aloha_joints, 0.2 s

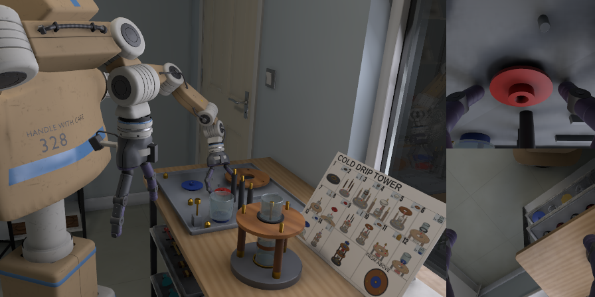R joints 125 22 -102 104 -84 31 80, 365 -183 320, 0 0 -100, 0 100 0, 126, tips 0 -74 146, 0 74 147. L joints 79 77 -128 64 -24 35 -42, 325 588 21, 29 -31 -91, 72 69 -1, 76, tips 0 47 146, 0 -46 146. Torso joints 572. Base. Camera 694 -810 687, -25 91 -33, 96 27 5
[1.374, 1.343, -2.228, 1.123, -0.423, 0.611, -0.735, 0.60, 0.000, 0.047, 0.146, 0.000, -0.046, 0.146, 2.184, 0.392, -1.786, 1.813, -1.463, 0.544, 1.390, 1.00, 0.000, -0.074, 0.146, 0.000, 0.074, 0.147, 0.572, 0.000, 0.000, 0.000]

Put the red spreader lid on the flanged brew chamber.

[1.370, 1.337, -2.229, 1.114, -0.422, 0.618, -0.733, 0.41, 0.000, 0.034, 0.146, 0.000, -0.034, 0.146, 2.184, 0.390, -1.787, 1.810, -1.464, 0.545, 1.389, 1.00, 0.000, -0.074, 0.146, 0.000, 0.074, 0.147, 0.572, 0.000, 0.000, 0.000]
